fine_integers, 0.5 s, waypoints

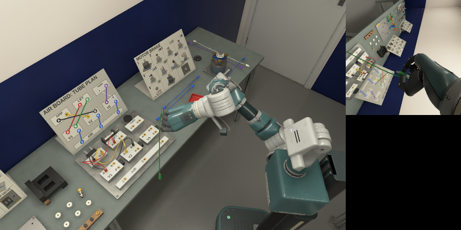R 535 -68 1356, 59 -50 -63, 65 76 0, 2, tips 19 34 106, 20 56 107, 7 45 63, -10 43 56, -22 42 51. Base. Camera 450 484 2100, 7 -61 -79, -99 -11 0
53461,-6763,135561,7871,21443,-3679,179,1883,3384,10629,1973,5638,10725,662,4488,6258,-1048,4276,5593,-2210,4193,5056,0,0,0

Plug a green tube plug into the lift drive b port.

53524,-6728,135550,7865,21437,-3680,0,1888,3904,10310,2052,4956,10265,661,4490,6290,-1025,4247,5548,-2159,4153,5107,-3031,-11907,2331
